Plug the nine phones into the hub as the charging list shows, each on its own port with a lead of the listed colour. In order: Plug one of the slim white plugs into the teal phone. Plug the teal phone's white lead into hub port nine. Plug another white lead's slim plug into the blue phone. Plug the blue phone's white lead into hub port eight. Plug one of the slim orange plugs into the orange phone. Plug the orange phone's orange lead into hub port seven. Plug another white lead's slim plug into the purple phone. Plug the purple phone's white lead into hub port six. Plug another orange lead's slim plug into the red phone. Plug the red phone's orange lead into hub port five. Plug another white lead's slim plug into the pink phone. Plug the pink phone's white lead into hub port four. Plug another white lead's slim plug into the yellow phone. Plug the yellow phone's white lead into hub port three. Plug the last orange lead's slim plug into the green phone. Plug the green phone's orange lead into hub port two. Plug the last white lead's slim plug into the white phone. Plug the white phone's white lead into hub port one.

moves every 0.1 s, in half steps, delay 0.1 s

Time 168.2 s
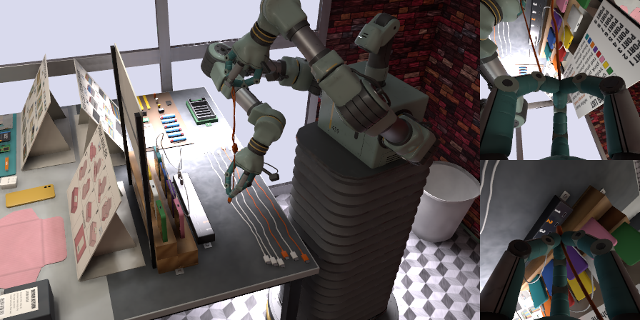C536 R505732537455586477424450459001t500493647i510505647m494503647e494656604 L503637529456588517458496409000t500507633i508496633m494497633e574625484

hold
Rt500503498i494497497m504497497
Rt500495499i501501498m497502498
Rt500488499i508505499m489506499
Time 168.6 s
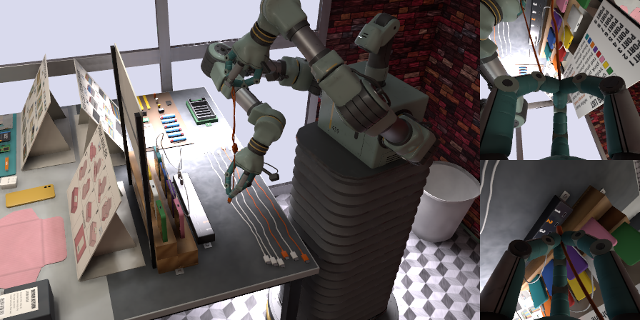C536 R505732537455586477424450459001t500492647i510505648m494503647e494656604 L503637529456588517458496409000t500507633i508496633m494497633e574625484

Rt500486500i510506500m487508500
Rt500489500i510505500
Ri505503500
hold
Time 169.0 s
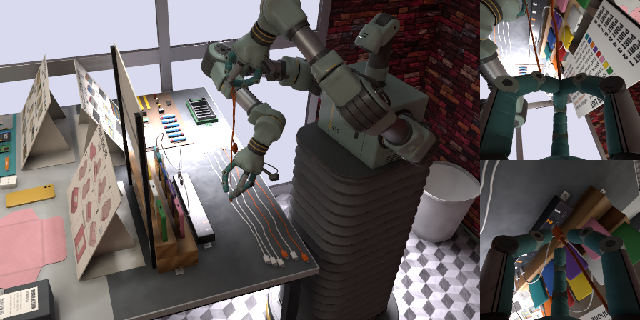C536 R505732537455586477424450459025t500479647i518510647m483510647e494656604 L503637529456588517458496409000t500507633i508496633m494497633e574625484

hold
hold
hold
hold
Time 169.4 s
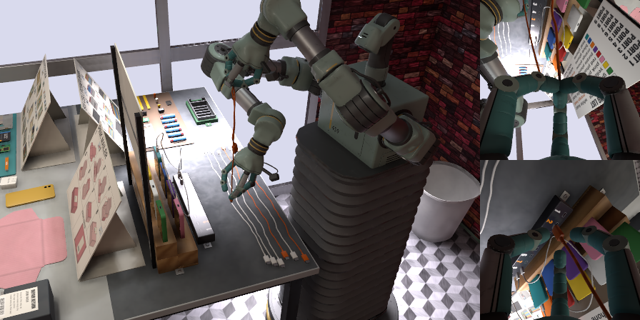C536 R505732537455586477424450459030t500477646i520512646m480511647e494656604 L503637529456588517458496409000t500507633i508496633m494497633e575625484

hold
hold
hold
hold
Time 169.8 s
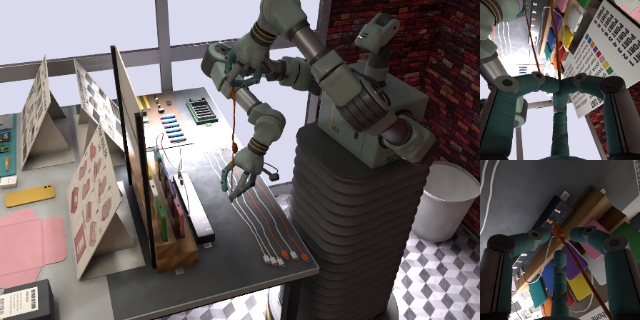C536 R505732537455586477424450459030t500477646i520512646m480511647e494656604 L503637529456588517458496409000t500507633i508496633m494497633e574625484

hold
R501498496e496516499
R500500492t500503500i497498500m504498499e497516497
R498500492t500504500i496498500m505497499
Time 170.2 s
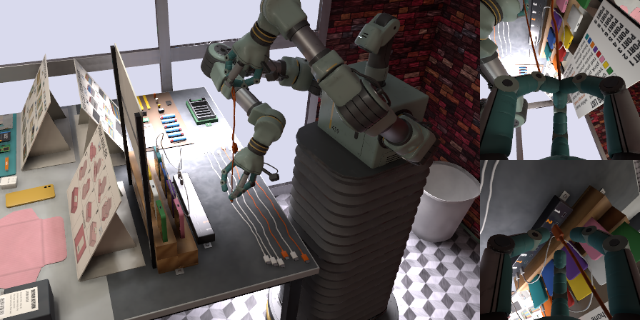C536 R505732537455586477424450459030t500477646i520512646m480511647e494657604 L503637529456588517458496409000t500507633i508496633m494497633e574625484

Rt500504500i496498500m505497500
Rt500504500i496497500m504498500
Rt500504500i496497500m504498500
Rt500504500i496497500m504497500
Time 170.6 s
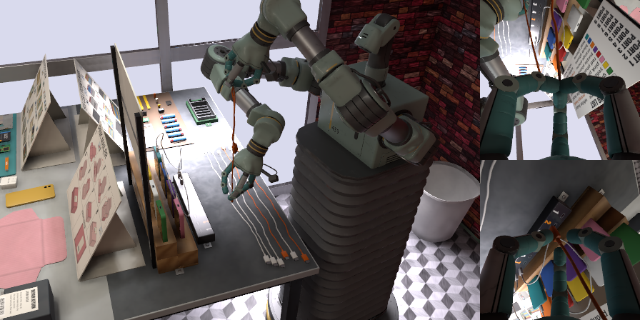C536 R505733536455586477424450458017t500483646i515508647m486508647e494658604 L503637529456588517458496409000t500507633i508496633m494497633e575625484

Rt500504500i495498500m504497500
Rt500504500i495498500m504497500
Rt500504500i495498500m505498500
Rt500504500i495497500m505498500
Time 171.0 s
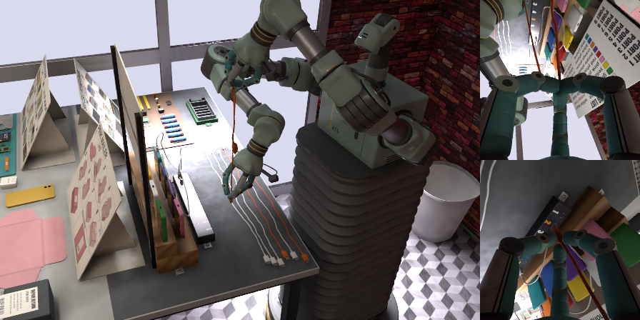C536 R505733536455586477424450459007t500487646i510506647m491505647e494658604 L503637529456588517458496409000t500507633i508496633m494497633e575625484

Rt500504500i497498500m505498500
Rt500501499i497498498m502499498
Rt500505498i492495496m507496496
Rt500505498m507496496
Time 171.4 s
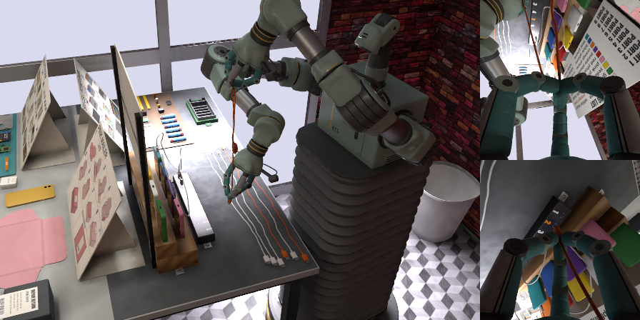C536 R505733536455586477424450459003t500489646i508505647m493504647e494658604 L503637529456588517458496409000t500507633i508496633m494497633e575625484

Ri492495496
Rt500505498
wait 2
Rt500503498i495496496m505498497
Rt500497499i502501498m497502499
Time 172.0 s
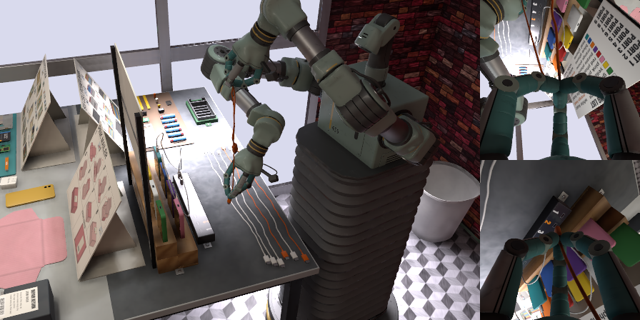C536 R505733536455586477424450459002t500490647i508505647m494503647e494658604 L503637529456588517458496409000t500507633i508496633m494497633e575625484

Rt500490500i510505499m489506500
Rt500488500i512507500m487508500
Rt500490501i511506501m489507501
hold
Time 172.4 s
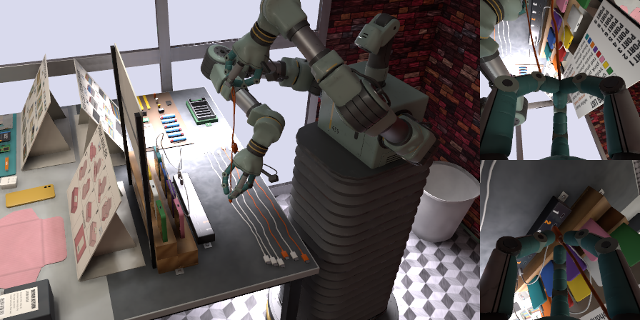C536 R505733536455586477424450459022t500480646i516509646m484509646e494658604 L503637529456588517458496409000t500507633i508496633m494497633e575625484

Ri502501500
hold
hold
hold
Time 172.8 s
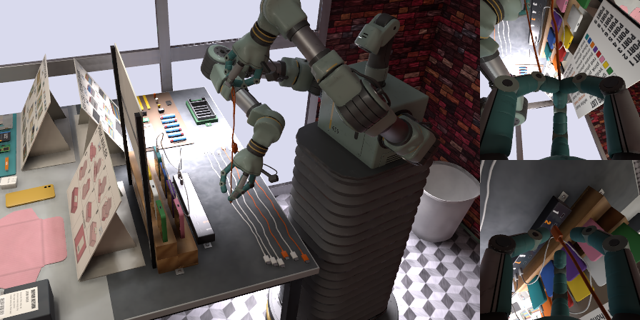C536 R505733536455586477424450459030t500477647i520512647m480512647e494658604 L503637529456588517458496409000t500507633i508496633m494497633e575625484

hold
hold
hold
hold
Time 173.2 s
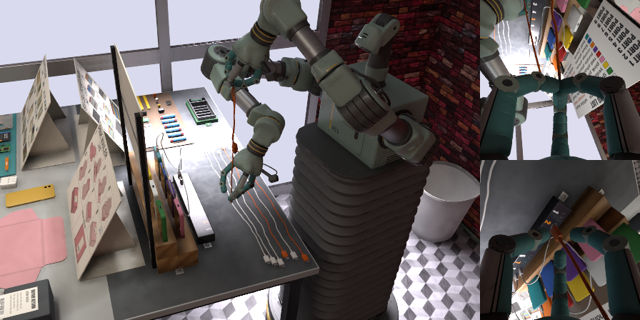C536 R505733536455586477424450459030t500477647i520511647m480512647e494658604 L503637529456588517458496409000t500507633i508496633m494497633e575625484

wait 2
R502498499
R501498497t500505500i497498500m504497500
R501498496t500506500i496498500m505497500
Rt500506500i496498500
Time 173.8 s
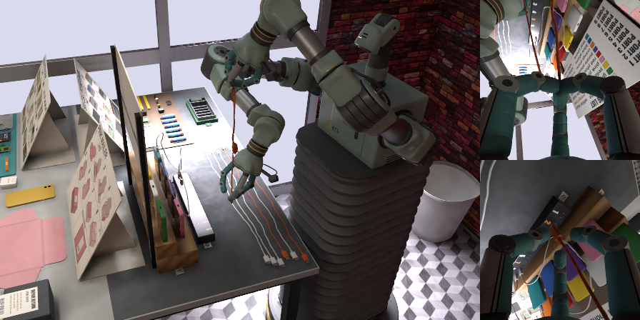C536 R504733536455586477424450459029t500478647i519511647m481511647e494658604 L503637529456588517458496409000t500507633i508496633m494497633e575625484

Rt500506500i496498500m505497500
Rt500506500i496497500m505497500
R503498501t500506500i496497500m505497500
Rt500506500i496497500m505497500
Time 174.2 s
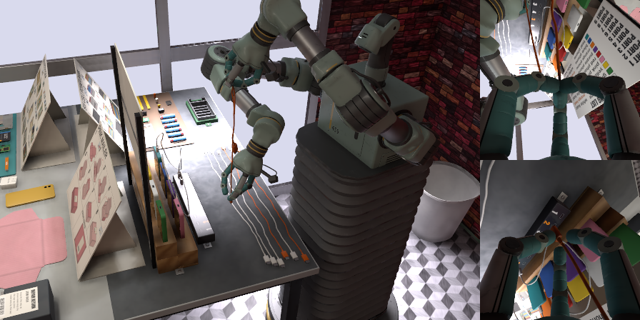C536 R504733535455586477424450459014t500487647i514508647m487507647e494658603 L503637529456588517458496409000t500507633i508496633m494497633e575625484

Rt500506500i495498500m505497500
Rt500506500i495498500m505497500
Rt500505499i495497499m506497499
Rt500504498i496497498m505497497
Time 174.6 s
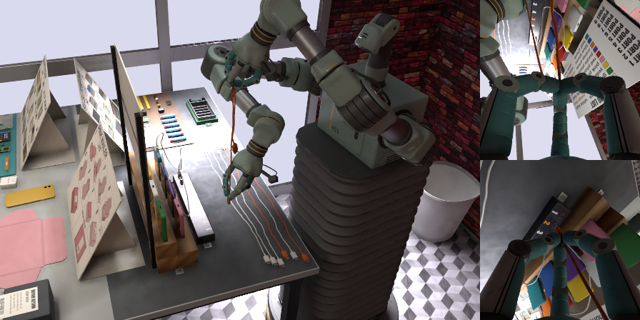C536 R504733535455586477424450459003t500493648i510506647m492505648e494658603 L503637529456588517458496409000t500507633i508496633m494497633e575625484

Rt500506497i492496496m509495495
Rt500506497i492496496
hold
hold
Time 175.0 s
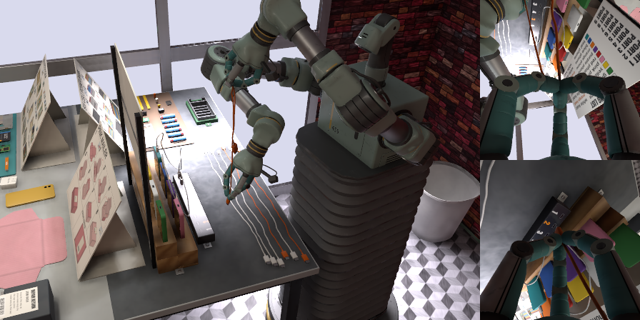C536 R504733535455586477424450459000t500495647i510505647m493504647e494658603 L503637529456588517458496409000t500507633i508496633m494497633e575625484

R499494509t500508496i489494494m511494494 L501500504502498499500t500492494i488507492m511506492
R493490517i488494494m512494493 L499504509503496497500i489506492m510505492
R480484536501502497500 L495512516507490496500t500493495i490506493m509505493
R468476554501506497500 L489522524509486495500i490505493
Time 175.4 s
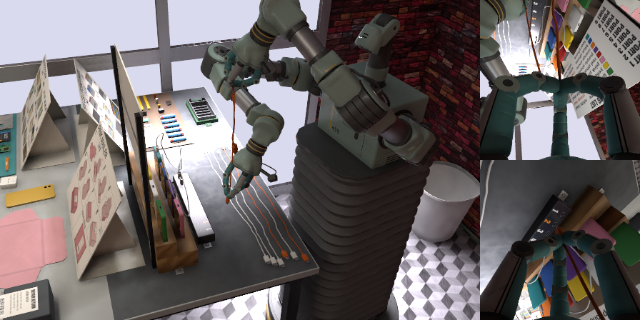C536 R504732537455586477424450459000t500496646i510505647m493503647e494658605 L502638529456588517459497409000t500507634i508496633m494497633e574626484

R453468577501508496500i488494493 L483532534515480493500
R440458598501510496500m512494493 L478540543520476490500i491505493m508504493
R429452614503510495500 L470550553526470488500i491505494m508504494
R423448624503510495500 L464558561529466485500t500494495
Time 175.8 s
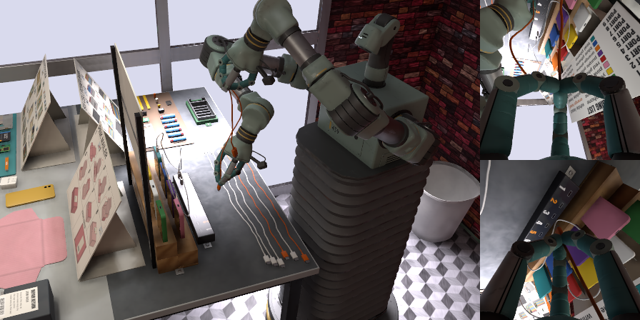C536 R494726551457588480421452462000t500496647i509505647m493503647e492655624 L499644535458589521471509405000t500507634i508496633m494497633e569630486

R421446629504512492500 L462566568531462484500
R419446632504512492500 L461570571533460484500
R419446632504512492500 L461572571535458483500e438576530
R419444632503512495500e540516636 L461572571536456482500
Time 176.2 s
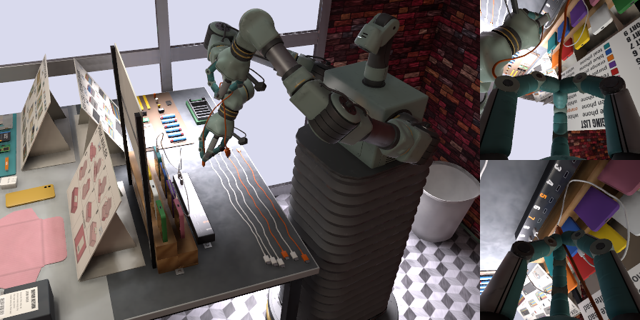C536 R481719572459590484417456466000t500496647i509505647m493503647e496654650 L492655547461588527494527404000t500507634i508496634m494497633e560640491

R419444630503512495500e542522623 L461572571536456482500
R419446630503512495500 L461572571537456484500
R416444627504514492500 L461572571535458485500
R411444619504514492500 L461572571535458483500
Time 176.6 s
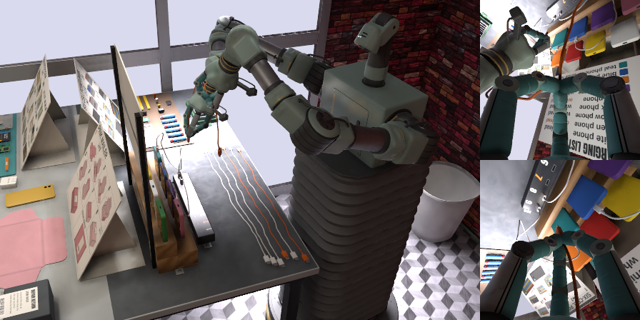C536 R467710593461591488413459471000t500496647i509505647m493503647e503658669 L485667558462585535519545413000t500507634i508496634m494497633e552652496

R394442591504514492500 L462570568535458483500
R378444559504514492500 L464568566535458483500
R366450512505514494500 L466560561531462486500
R366460472505514494500 L470554551527468487500
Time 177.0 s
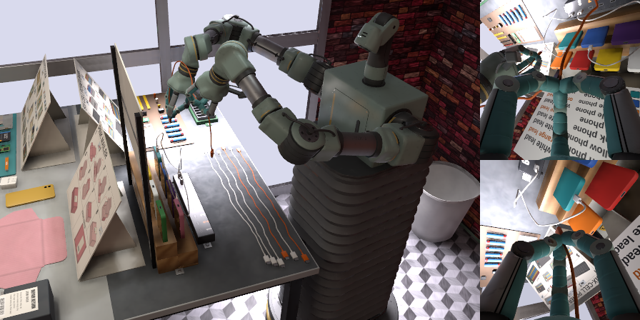C536 R452703604465593491410464477000t500496646i509505647m493503647e505658672 L479677568461582541540555427000t500507634i508496634m494497633e547661501

R376480450 L475544541522474491500
R394502447503508497500 L483534534519478492500
R418530458 L489524526513484494500
R443550472 L496516520509488495500
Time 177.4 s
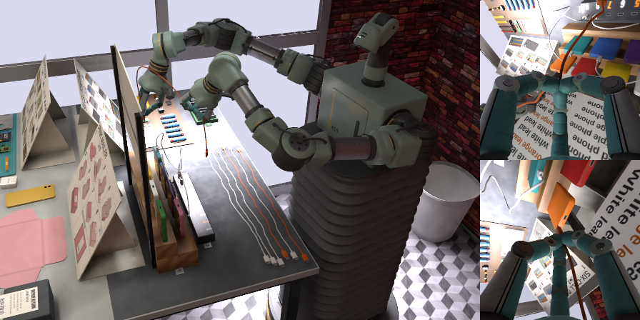C536 R432700598468594495407467481000t500496646i509505647m493503647e498655656 L475684575460579545553561441000t500507634i508496634m494497633e544670506

R468552485
R486542490 L502502506
R496524495
hold
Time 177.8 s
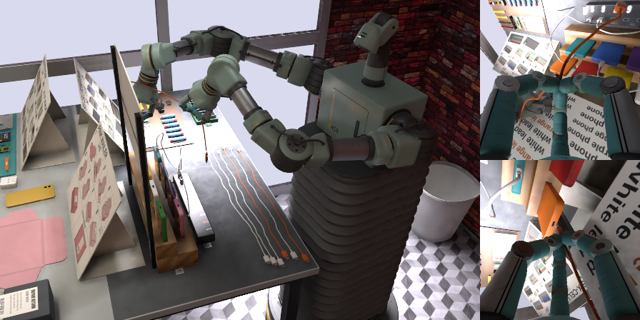C536 R425709596467594496407467482000t500496646i509505647m493503647e494660649 L474686577459579546556561445000t500507634i508496634m494497633e543673508

hold
hold
hold
hold
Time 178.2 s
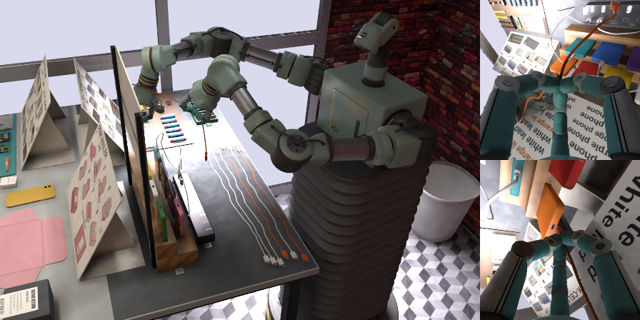C536 R425709595467594496407467482000t500496646i509505647m493503647e494660649 L474686577459579546556561445000t500507634i508496634m494497633e543673508

hold
hold
R506494498
hold
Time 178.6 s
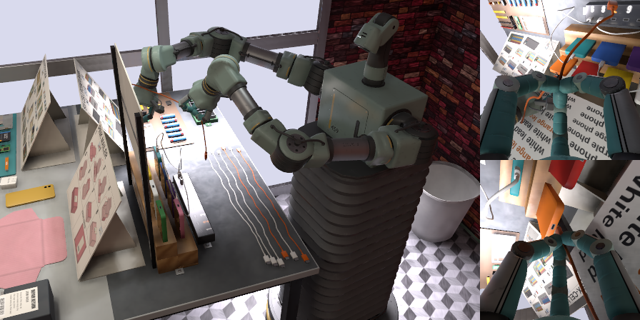C536 R425709595467594496407467482000t500496646i509505647m493503647e494660649 L474686577459579546556561445000t500507634i508496634m494497633e543673508

hold
hold
hold
hold
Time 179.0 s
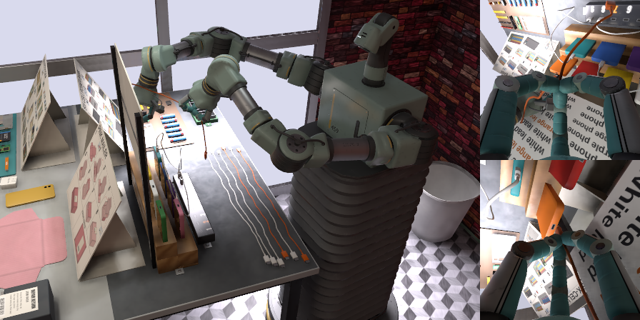C536 R426709595467594496407467482000t500496646i509505647m493503647e494660649 L474686577459579546556561445000t500507634i508496634m494497633e543673508

hold
hold
hold
R505500503502510499500
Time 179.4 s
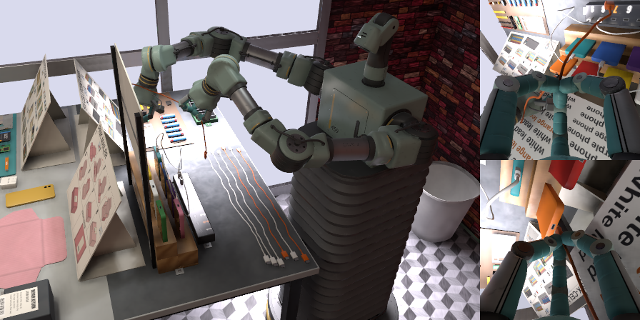C536 R426709595467594496407467482000t500496646i509505647m493503647e494660649 L474686577459579546556561445000t500507634i508496634m494497633e543673508

R504502507504516501500
R504504507504516501500
R503504503
R503506501500504500500
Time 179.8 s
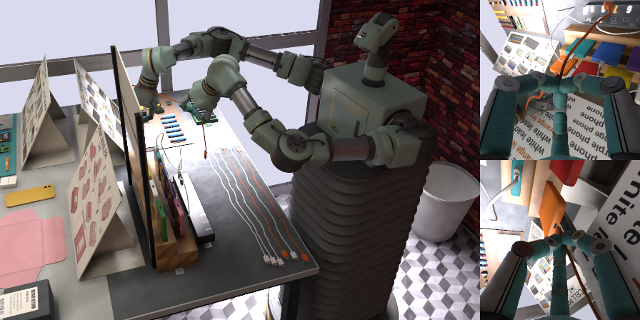C536 R426710596467594500406467488000t500496646i509505647m493503647e494659648 L474686577459579546556561445000t500507634i508496634m494497633e543673508

R503508501
R503508501
R504506501
hold
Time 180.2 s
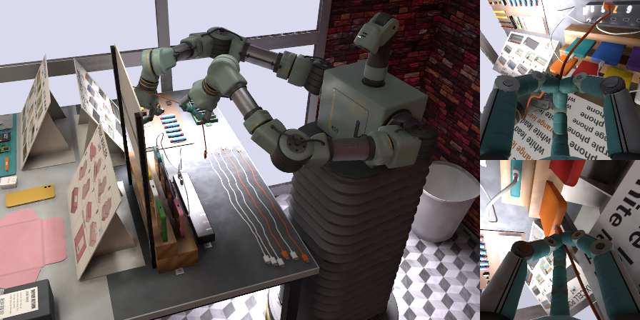C536 R425711596467594499406467488000t500496646i509505647m493503647e494660648 L474686577459579546556561445000t500507634i508496634m494497633e543673508

R504504499
hold
hold
R504508501
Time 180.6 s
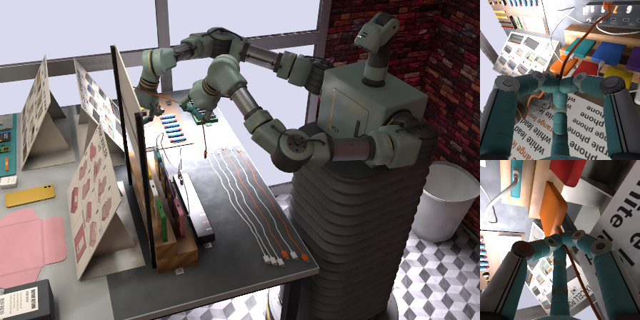C536 R425711596467594499406467489000t500496646i509505647m493503647e494660648 L474686577459579546556561445000t500507634i508496634m494497633e543673508

R507512502
R509516501
R509520503
R509524503
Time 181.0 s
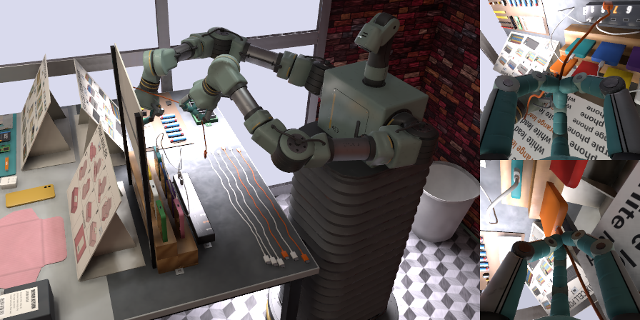C536 R426712596466594499407466489000t500496646i509505647m493504647e494660649 L474686577459579546556561445000t500507634i508496634m494497633e543673508

R507524502
hold
R504516501
hold
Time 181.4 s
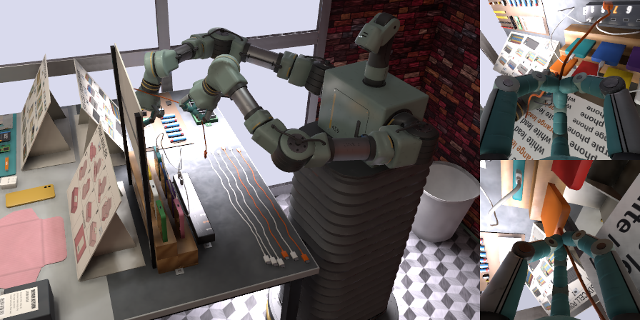C536 R426713597466594499407466489000t500497646i509506647m493505647e494661650 L474686577459579546556561445000t500507634i508496634m494497633e543673508

hold
R504516501
hold
Ri489493494
R504512501t500500498i494496496m506496495
R504508501t500489500i503501498m495502498
R504504501t500484500i510505499m488506499
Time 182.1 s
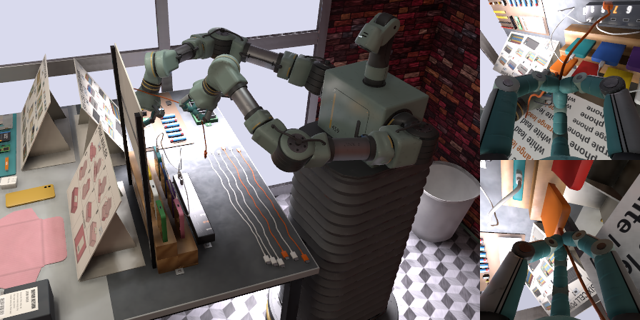C536 R427713597466594499407466489000t500496645i509506647m493505647e494661650 L474686577459579546556561445000t500507634i508496634m494497633e543673508

R504500501t500482501i511506500m487507500
R504496501t500489501i512505502m488506501
R506490500i505503501m495503501
R515488500i501500501
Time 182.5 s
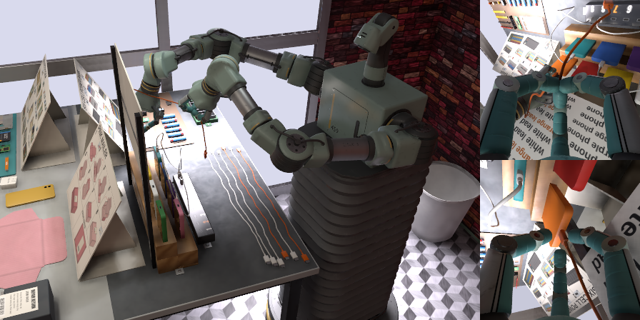C536 R426714597467594499406467488028t500478646i519511646m481511646e494661650 L473686577459579546556561445000t500507634i508496634m494497633e543673508

R523486501
R544484505m501499500
R561480508
R577478512500496500500
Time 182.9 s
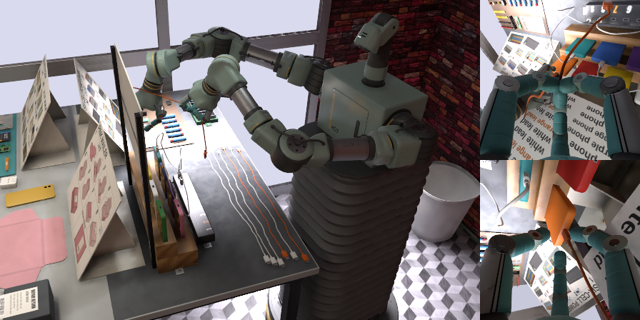C536 R429713597467594500406467488031t500477647i520512647m480512647e495660652 L474686577459579546556561445000t500507634i508496634m494497633e543673508

R587478517500490500500
R594482525498476501500
R599490534496462501500e540510588
R608494544496448501500
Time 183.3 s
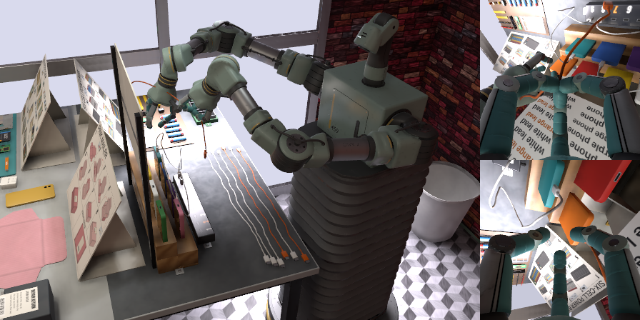C536 R443710600466594497408466482030t500477647i520511647m480511647e500659665 L474686577459579546556561445000t500507634i508496634m494497633e543673508

R616498550494440502500
R620506551494434502500
R617516546495434504500
R609540533497448503500
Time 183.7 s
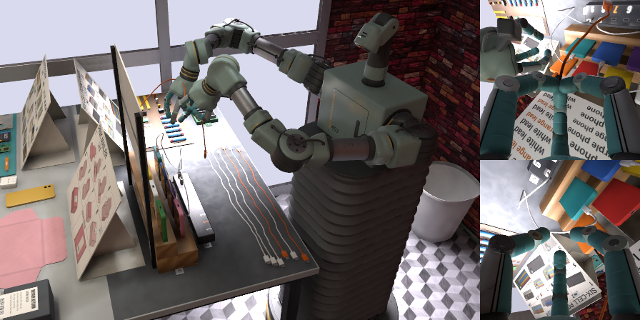C536 R459710607468593485416464458030t500477647i520511647m480511647e508663679 L474686577459579546556561445000t500507634i508496634m494497633e543673508

R596564519498466501500
R576578504
R558578492499492498500
R539562490
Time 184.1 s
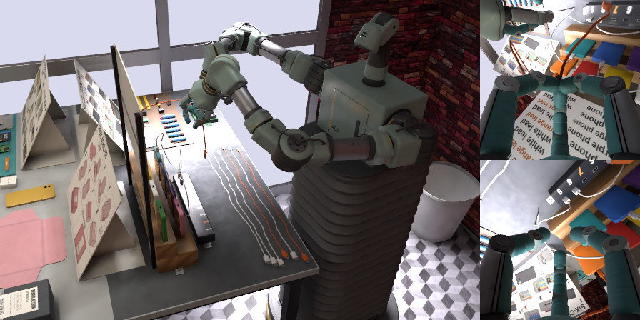C536 R475720611471593476429463440030t500477647i520511647m480511647e516672690 L474686577459579546556561445000t500507634i508496634m494497633e543673508

R527544492
hold
R510510497
R506502498
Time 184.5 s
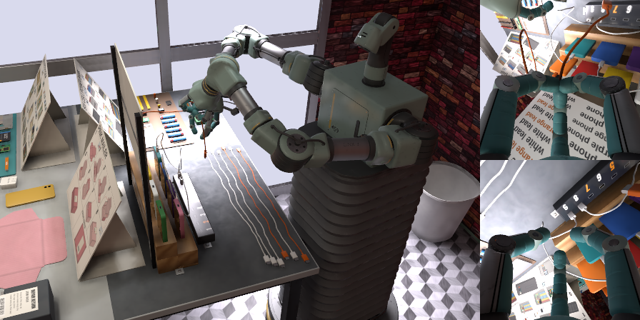C536 R479727609472593476430463440030t500477647i520511647m480511647e517674691 L474686577459579546556561445000t500507634i508496634m494497633e543673508

hold
hold
hold
hold
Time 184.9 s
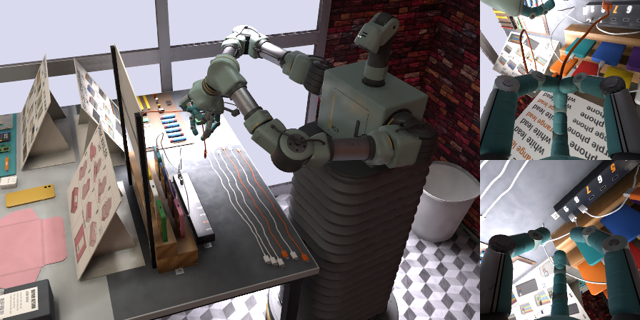C536 R479728609472593476429463440030t500477647i520511647m480511647e517674691 L474686577459579546556561445000t500507634i508496634m494497633e543673508

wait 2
Re499488498
hold
R505496496500502500500
R508496491500504500500e493484492
R514494479500510500500
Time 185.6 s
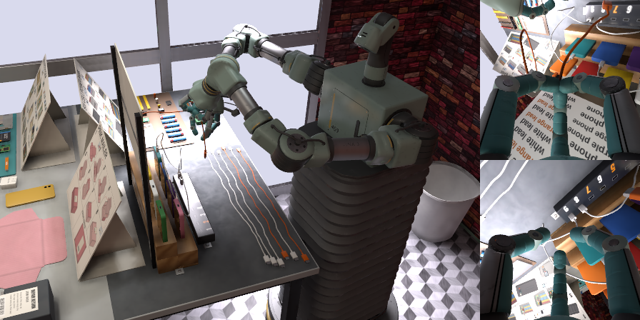C536 R479728609472593476429463440030t500477647i520511647m480511647e517673691 L474686577459579546556561445000t500507634i508496634m494497633e543673508

R524488463500520500500
R535484445501530497500
R548482425501540497500
R557478405503550495500
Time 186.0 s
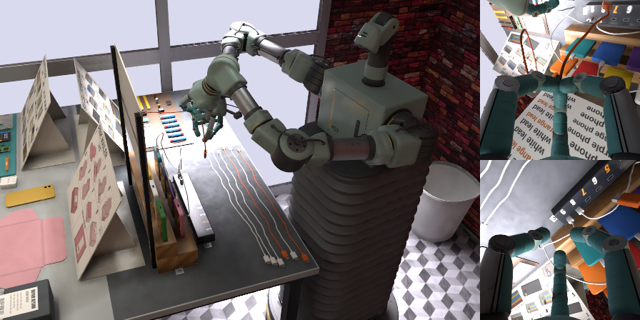C536 R482727605470593478424463446030t500477647i520511647m480511647e513669686 L474686577459579546556561445000t500507634i508496634m494497633e543673508

R564476390503558495500
R558476390502558499500
R533482402503550510500
R500490427504536520500
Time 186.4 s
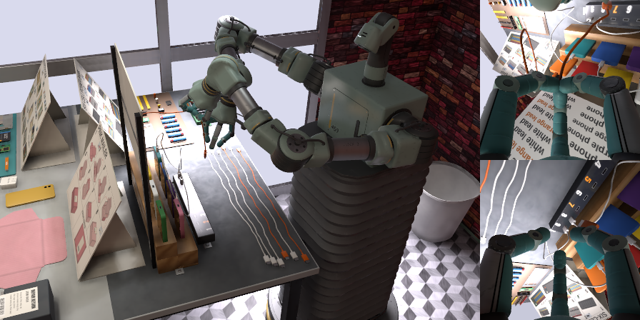C536 R491723587467594490410466472030t500477647i520511647m480511647e499652657 L474686577459579546556561445000t500507634i508496634m494497633e543673508

R473496454504522528500
R461498474504510528500
R464500486503502524500e495490462
R475500493503500516500e499492475
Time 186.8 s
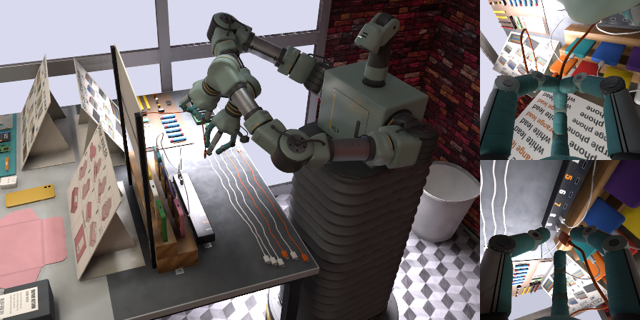C536 R487723580454589498413454483030t500477647i520511647m480511647e497647645 L474686577459579546556561445000t500507634i508496634m494497633e543673508

R486498496501500510500e500494485
hold
hold
hold
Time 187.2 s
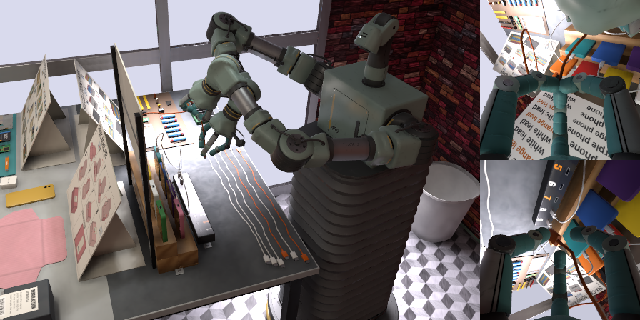C536 R484723579449586498415450482030t500477647i520511647m480511647e497646643 L474686577459579546556561445000t500507634i508496634m494497633e543673508

R504498499
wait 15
R502496499
hold
hold
hold
hold
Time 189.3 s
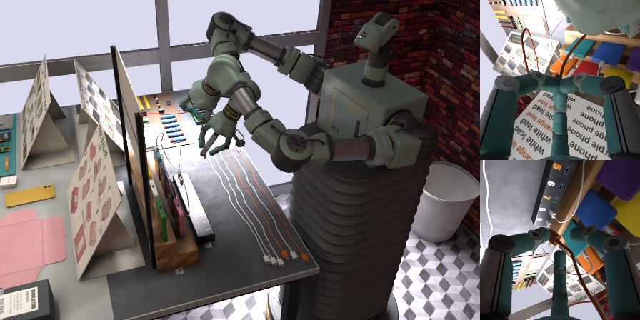C536 R484723579449586498415450482030t500477647i520511647m480511647e497646643 L474686577459579546556561445000t500507634i508496634m494497633e543673508

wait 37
R504498501
R511496501
R520496504
R537494505
R552492511500498500500
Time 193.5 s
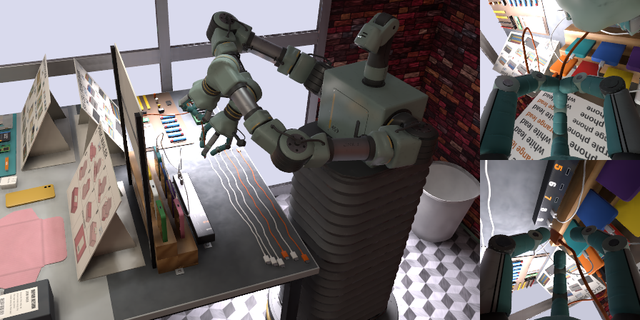C536 R485723580449586498415450482030t500477647i520511647m480511647e497646643 L474686577459579546556561445000t500507634i508496634m494497633e543673508

R556490520500496500500
R551492530501492497500
R530494543500482494500
R504498555501470489500
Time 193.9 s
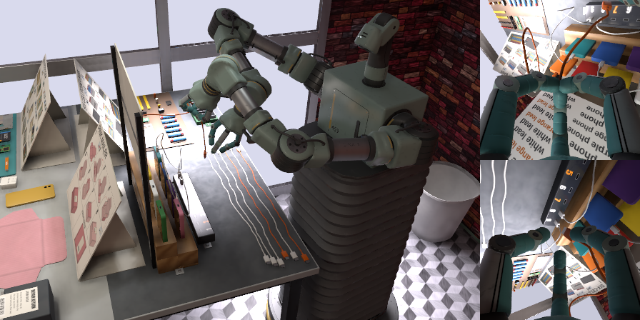C536 R493722584450587496416450478030t500477647i520511647m480511647e499643645 L474686577459579546556561445000t500507634i508496634m494497633e543673508

R479500567500458487500
R461504577500452485500
R451504580498450486500
R450504576498450486500
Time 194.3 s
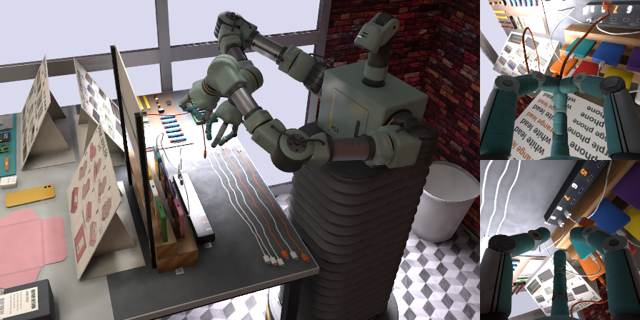C536 R490723593458590487419456462030t500477647i520511647m480511647e502652665 L474686577459579546556561445000t500507634i508496634m494497633e543673508

R457502565498456488500
R467502554501462489500
R476500539500472494500
R483498526501482496500
